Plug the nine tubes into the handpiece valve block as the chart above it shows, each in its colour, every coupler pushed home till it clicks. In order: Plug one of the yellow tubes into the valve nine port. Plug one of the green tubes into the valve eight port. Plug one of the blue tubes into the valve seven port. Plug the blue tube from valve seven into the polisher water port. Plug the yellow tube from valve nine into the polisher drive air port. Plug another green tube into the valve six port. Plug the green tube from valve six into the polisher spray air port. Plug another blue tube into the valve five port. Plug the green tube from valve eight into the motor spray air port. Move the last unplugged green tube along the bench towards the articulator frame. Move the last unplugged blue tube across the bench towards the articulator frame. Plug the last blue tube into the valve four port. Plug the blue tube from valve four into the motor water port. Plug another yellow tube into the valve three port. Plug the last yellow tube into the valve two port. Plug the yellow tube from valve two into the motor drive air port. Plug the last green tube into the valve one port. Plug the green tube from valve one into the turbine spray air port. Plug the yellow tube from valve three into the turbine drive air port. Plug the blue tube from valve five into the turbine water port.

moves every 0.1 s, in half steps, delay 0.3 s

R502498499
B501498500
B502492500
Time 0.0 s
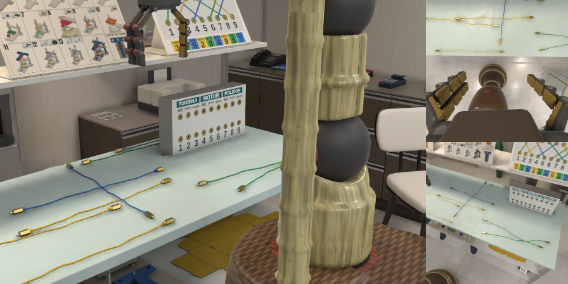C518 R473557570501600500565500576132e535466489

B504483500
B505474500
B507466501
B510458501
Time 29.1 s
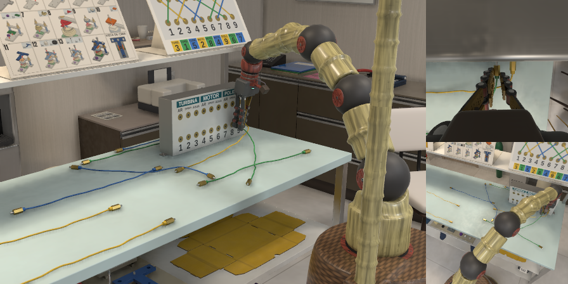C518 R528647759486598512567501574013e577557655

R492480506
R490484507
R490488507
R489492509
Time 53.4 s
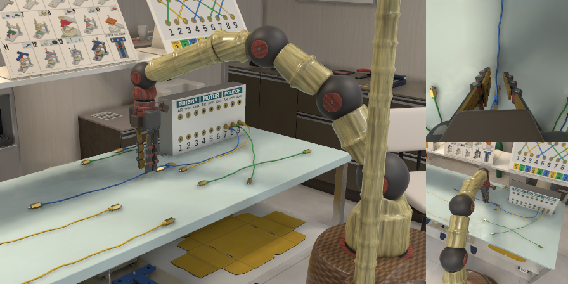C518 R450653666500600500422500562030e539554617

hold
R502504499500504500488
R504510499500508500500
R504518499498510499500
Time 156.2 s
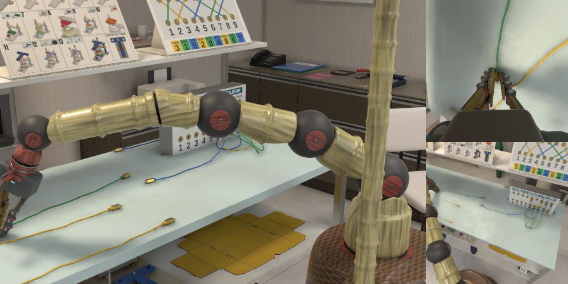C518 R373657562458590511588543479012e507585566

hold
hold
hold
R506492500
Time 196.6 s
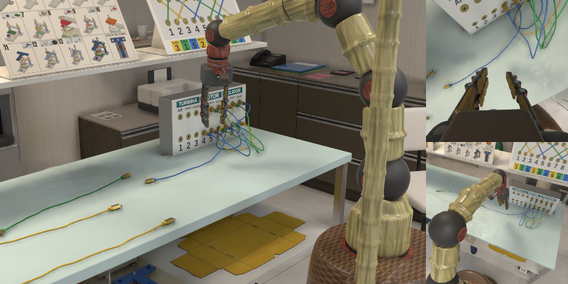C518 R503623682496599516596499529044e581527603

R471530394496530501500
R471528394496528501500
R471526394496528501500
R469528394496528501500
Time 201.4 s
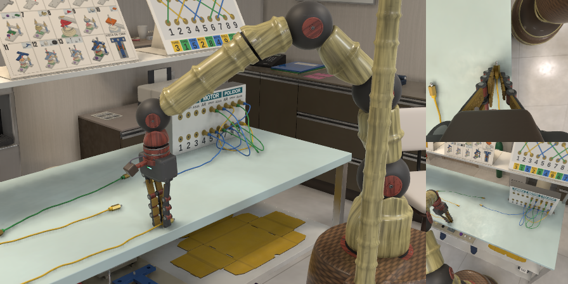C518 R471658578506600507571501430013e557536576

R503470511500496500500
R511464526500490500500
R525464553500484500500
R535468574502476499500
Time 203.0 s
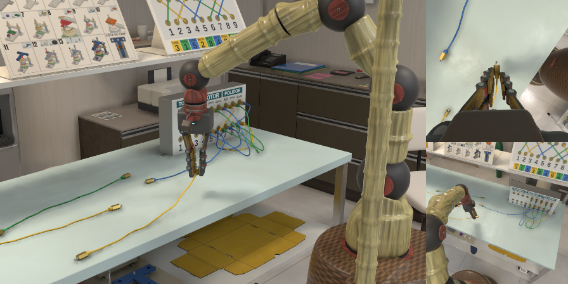C518 R493642634502599512599500484013e580527590

R528478614504466501500
R528478614504466501500
R526478613504466501500
R526480615506466500500
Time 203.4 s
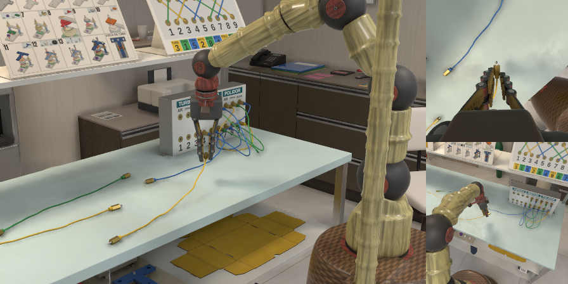C518 R499638657499599513600500509013e581527597

R520486614506466500500
R516494614504466501500
R509500617504466501500
R503506617504466501500
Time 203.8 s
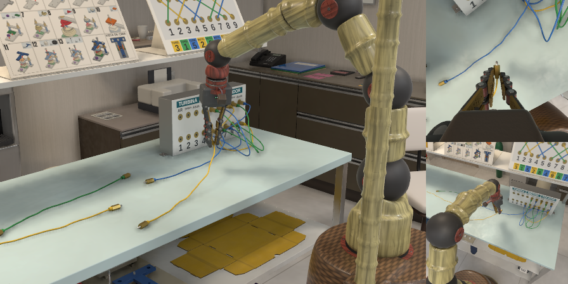C518 R503635677495599514595500530013e580529603

R496516609504466501500
R488526601504466501500
R476536585505470504500
R469544568503474503500
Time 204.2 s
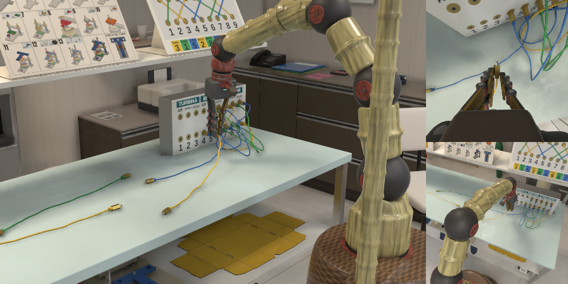C518 R505636704491599513584500555013e574536620

R466540547504480501500
R469528531504486501500
R477512516
R487502509
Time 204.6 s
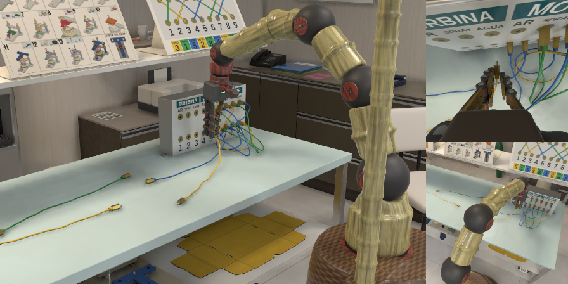C518 R501643719488599512572501569013e570543630

hold
R498498499
hold
hold
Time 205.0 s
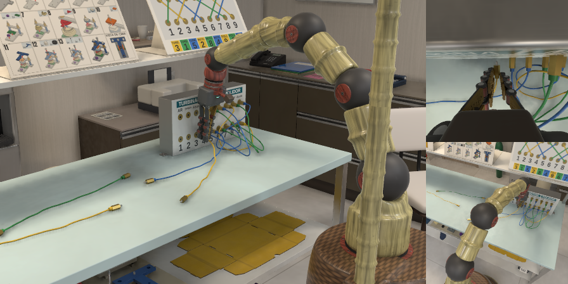C518 R496647725487598513568500574013e566547635

R498496499
R494498500
R491498504
R492496506
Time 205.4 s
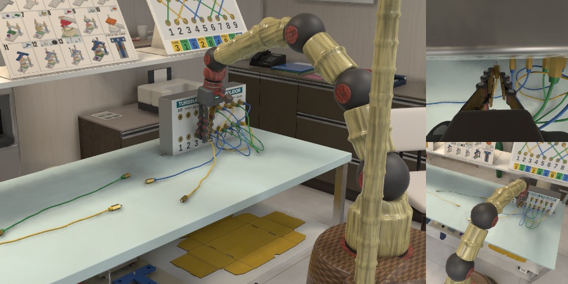C518 R496647725487598513568500574013e565548635

R495488505499500502500
R495480505
R492480506
R492484508
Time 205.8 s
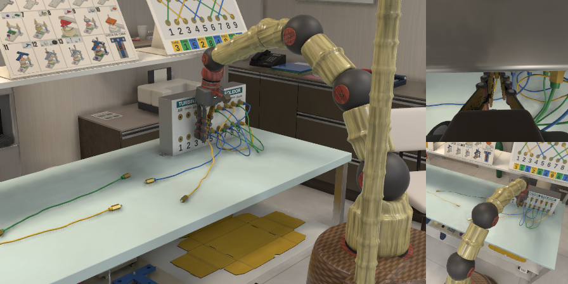C518 R494648726487598512568500574013e564549636

R489490509
R489492509
R489494509
R492494508
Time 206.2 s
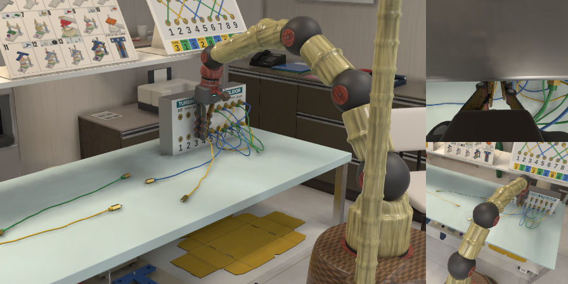C518 R494647726488599511568501573013e564550638

R495496505
R492496506
R492496508
R489496509
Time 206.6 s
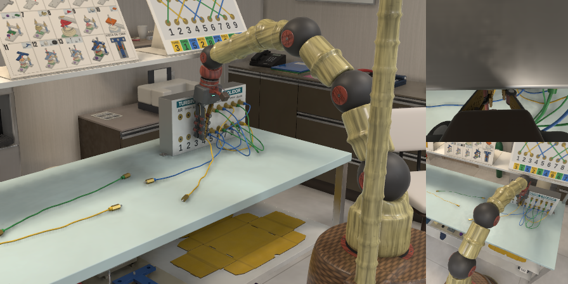C518 R493647727487599511568500574013e563551638

hold
R487494511
hold
hold
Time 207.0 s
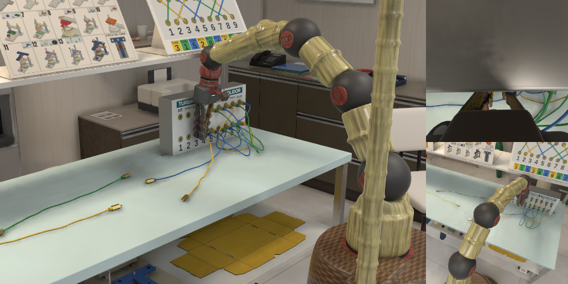C518 R493647727488599511568500574013e562551639

hold
R495494503
R501496496
R504496495
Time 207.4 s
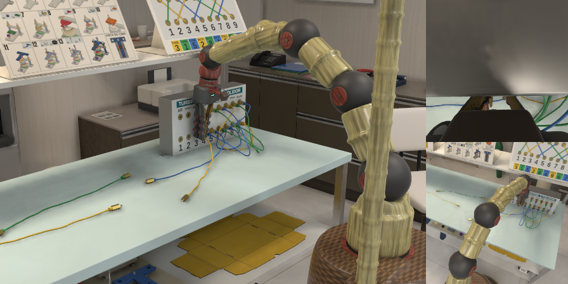C518 R493647727488599510568500574013e562552639

hold
hold
R501494496500500500510
hold
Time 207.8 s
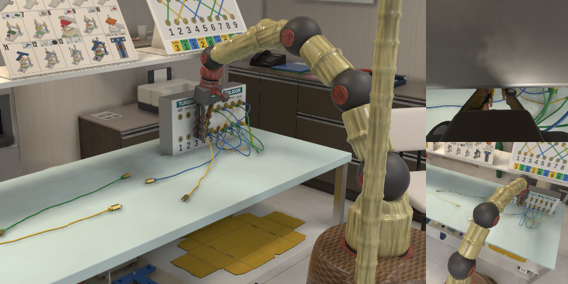C518 R493647727486598512568500574013e564550638

hold
hold
hold
hold
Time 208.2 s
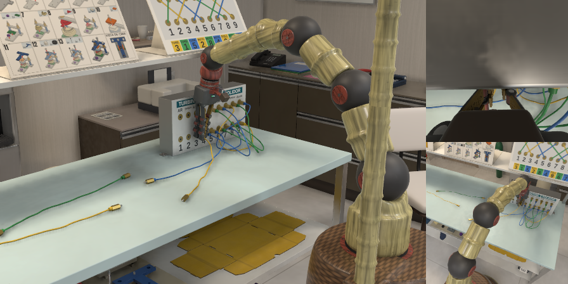C518 R493647727487598512568500573015e564550637

R502496499
R503490497
R506482493
R511466484
R512452472500504500521
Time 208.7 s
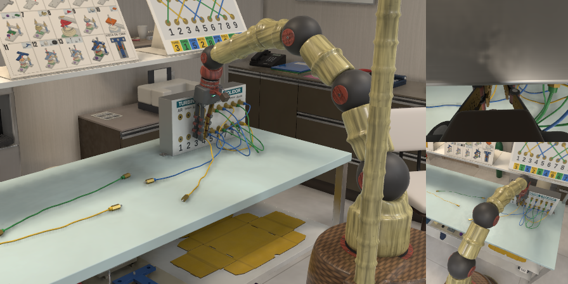C518 R493647727487598512568500574023e564550637

R505444452500510500500
R494444432498518499500
R476448416498526499500
R458454405498532499500
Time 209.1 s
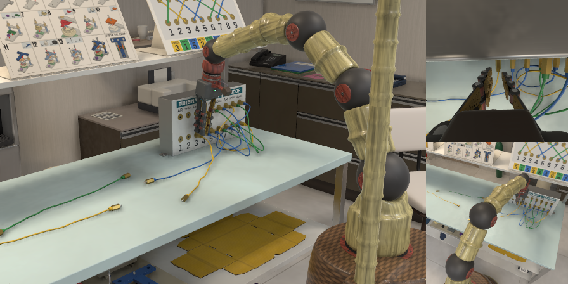C518 R495640723486598513569500572023e566546634

R451458399497536497500
R449460399497536497500
R449466401496536499500
R449474401496536499500
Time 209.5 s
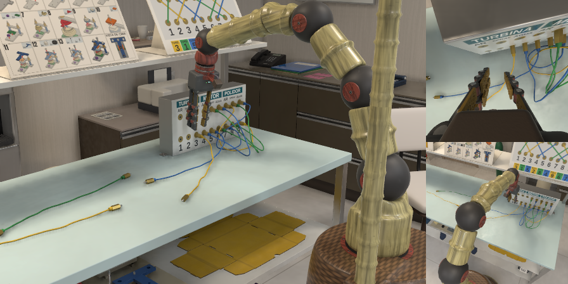C518 R489630706489598514582501557039e567539623

R451492401496536501500
R451512401498536501500
R453530402496536501500
R453536402496536499500
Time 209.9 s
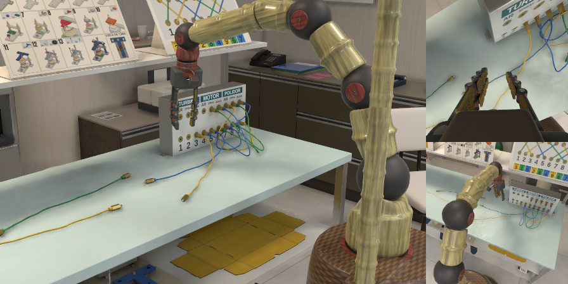C518 R478624685495599515594500534044e564536613

R452542404496536501500
R450542403498536501500
R453542402498536501500
R453538402498536501500
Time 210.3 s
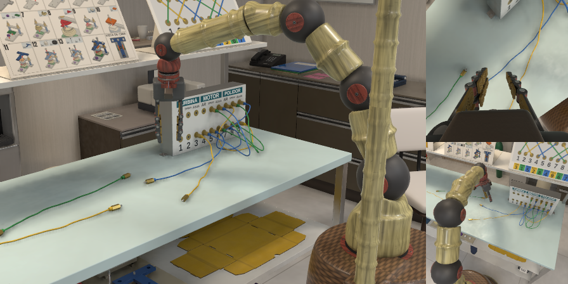C518 R466632662499599515600500506044e557537605

R453538402496536501500
R451534401495536503500
R449526399495536503500
R450516397497536503500
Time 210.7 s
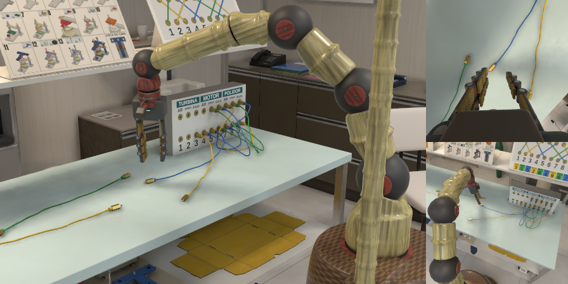C518 R457640645502599514599500483044e551540600

R450510397498536501500
R450506397498536501500
R449508399497536503500
R452512404497536503500
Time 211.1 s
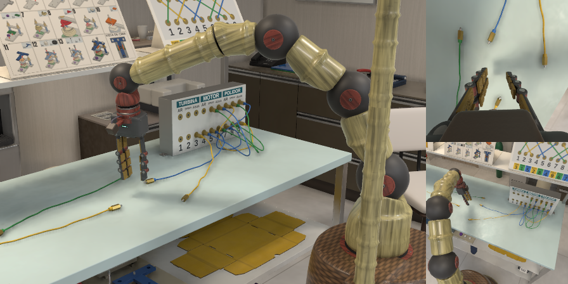C518 R444646621505599511589500455044e540546592

R461518423497534503500
R474522445498530501500
R488520470498522501500
R496514486498514501500
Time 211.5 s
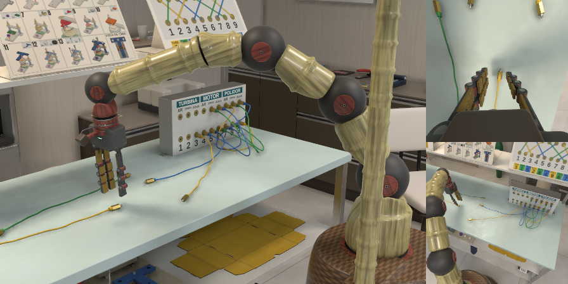C518 R435648603507599509577501436044e533551586

R501506496
hold
R504498501499500502500
hold
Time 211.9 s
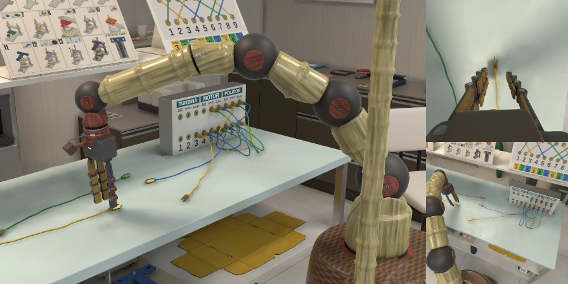C518 R432652597507599507567500426044e529555584

hold
hold
hold
R504494501
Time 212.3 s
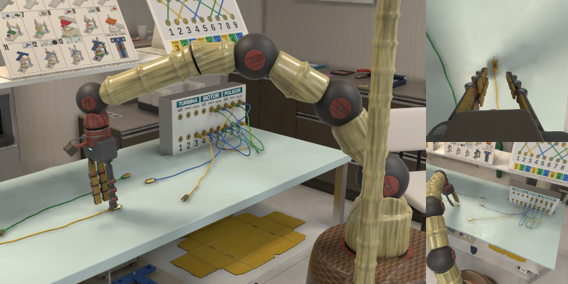C518 R432653597507600507567501426044e529555584

R505494504
hold
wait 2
R505500504500502500480
R506504508
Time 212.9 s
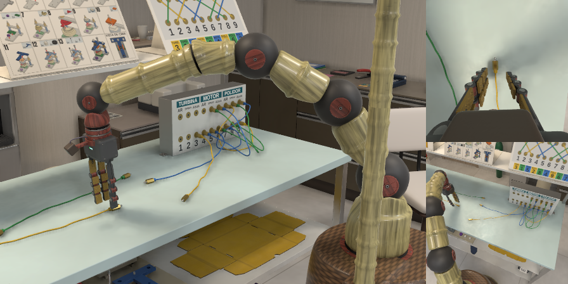C518 R432653598507600507567501426044e529555584

R507512512498504499500
R507516512
R506518508
R503516503
R504512499
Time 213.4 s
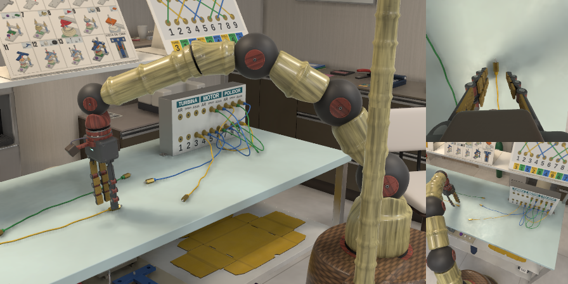C518 R433654599507600506566500425042e529555585

R504510499
hold
hold
hold
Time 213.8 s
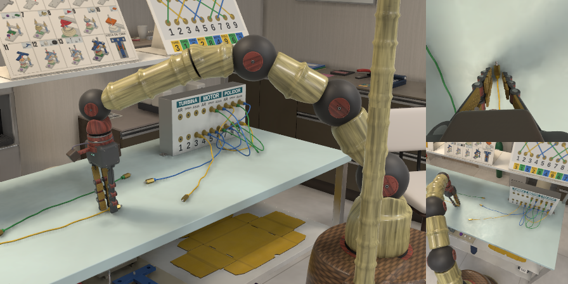C518 R433658600507600506565500424024e528556586

R504504501501500498476
hold
hold
R504502499
hold
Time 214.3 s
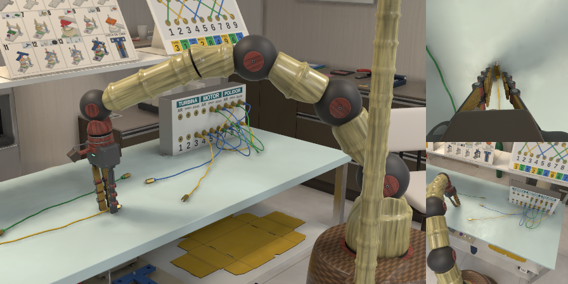C518 R433658600507600506565500424024e528556586

hold
hold
hold
hold
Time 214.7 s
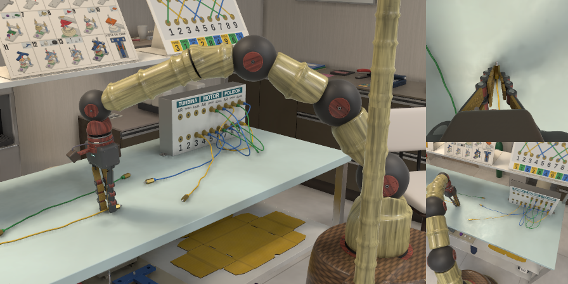C518 R433658600507600507565500424014e528556586

hold
hold
hold
R504492499
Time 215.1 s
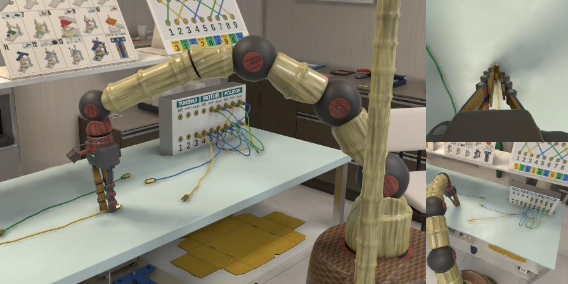C518 R433658600507600507565500424013e528556586

R504482501
R506470510500496500500
R514462525500490500500
R528460547500482500500
R541462568500474500500
